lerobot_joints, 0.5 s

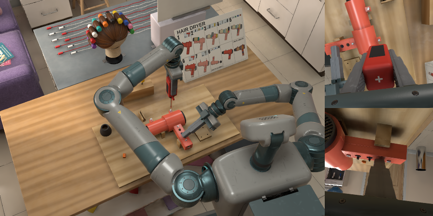R joints 67 32 -85 120 -94 41 -20, 446 103 94, -13 81 -58, -99 -16 0, 0. L joints 100 29 -84 96 -80 99 -18, 609 120 252, 0 -1 -100, 100 5 0, 42. Torso joints 666. Base. Camera -367 462 1502, 57 -17 -80, -29 -96 0
{"right_j1.pos": 67.2, "right_j2.pos": 32.0, "right_j3.pos": -84.5, "right_j4.pos": 119.8, "right_j5.pos": -94.3, "right_j6.pos": 40.6, "right_j7.pos": -20.0, "right_grip.pos": 0, "left_j1.pos": 99.8, "left_j2.pos": 29.0, "left_j3.pos": -83.9, "left_j4.pos": 96.4, "left_j5.pos": -80.1, "left_j6.pos": 99.4, "left_j7.pos": -18.5, "left_grip.pos": 33, "t1.pos": 665.7, "forward.pos": 0.0, "left.pos": 0.0, "turn_left.pos": 0.0}

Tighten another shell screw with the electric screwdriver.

{"right_j1.pos": 67.2, "right_j2.pos": 31.9, "right_j3.pos": -84.8, "right_j4.pos": 119.7, "right_j5.pos": -94.5, "right_j6.pos": 40.9, "right_j7.pos": -19.8, "right_grip.pos": 0, "left_j1.pos": 98.0, "left_j2.pos": 29.2, "left_j3.pos": -84.5, "left_j4.pos": 97.4, "left_j5.pos": -81.7, "left_j6.pos": 98.0, "left_j7.pos": -18.1, "left_grip.pos": 25, "t1.pos": 665.6, "forward.pos": 0.0, "left.pos": 0.0, "turn_left.pos": 0.0}
